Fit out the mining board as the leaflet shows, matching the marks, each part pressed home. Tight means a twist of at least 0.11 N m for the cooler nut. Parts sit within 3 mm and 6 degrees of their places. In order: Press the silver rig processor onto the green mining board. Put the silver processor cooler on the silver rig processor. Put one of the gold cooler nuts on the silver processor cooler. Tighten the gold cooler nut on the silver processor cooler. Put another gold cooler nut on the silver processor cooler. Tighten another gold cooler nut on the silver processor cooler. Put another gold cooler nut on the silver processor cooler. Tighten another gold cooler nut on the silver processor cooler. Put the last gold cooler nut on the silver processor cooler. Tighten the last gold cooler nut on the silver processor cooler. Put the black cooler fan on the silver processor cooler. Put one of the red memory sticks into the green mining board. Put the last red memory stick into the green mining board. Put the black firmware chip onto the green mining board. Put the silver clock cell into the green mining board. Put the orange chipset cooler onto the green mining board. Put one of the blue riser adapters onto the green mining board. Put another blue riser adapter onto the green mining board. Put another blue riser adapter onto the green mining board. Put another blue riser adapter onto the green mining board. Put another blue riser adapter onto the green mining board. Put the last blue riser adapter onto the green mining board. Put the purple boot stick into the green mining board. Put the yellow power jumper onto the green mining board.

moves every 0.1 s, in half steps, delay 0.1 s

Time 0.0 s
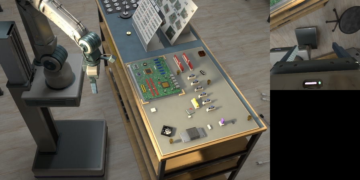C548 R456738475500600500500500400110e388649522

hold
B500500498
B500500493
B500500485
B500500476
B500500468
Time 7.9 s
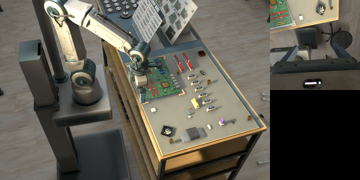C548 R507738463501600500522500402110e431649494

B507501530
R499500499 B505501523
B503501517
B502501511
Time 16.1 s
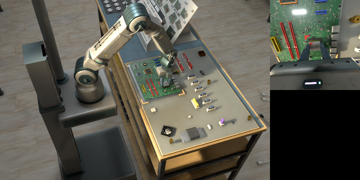C548 R544802532500600499595500531033e502671505

R500500500
R500504500501502499500
R501508501501504499500
R501510501
R501508501
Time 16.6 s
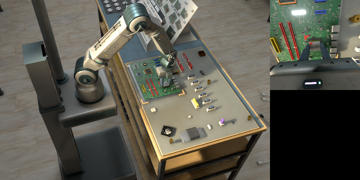C548 R544803532501600500596500530033e503671505

R500508500
R500508500
R500504500
R500502500
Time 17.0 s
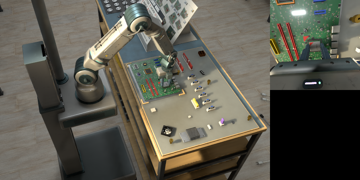C548 R545804532501600500596499529033e503672506

hold
hold
R500502500500500500536
hold
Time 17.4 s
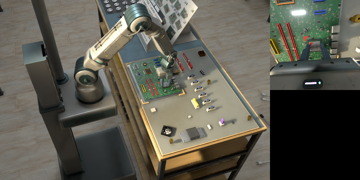C548 R544804532501600500596499529033e503672506

hold
hold
R511492500
R513472499
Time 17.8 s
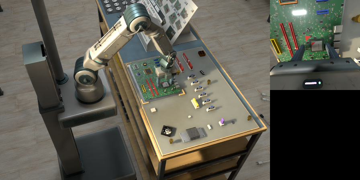C548 R543804532499600500596501529068e503672505

R521450478
R528436445
R529452411
R537474387
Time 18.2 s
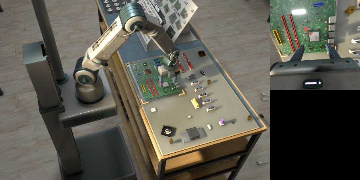C548 R548794522501600500596499529069e497667498

R542492374
R542498372
R542500372500502500500
R542500372
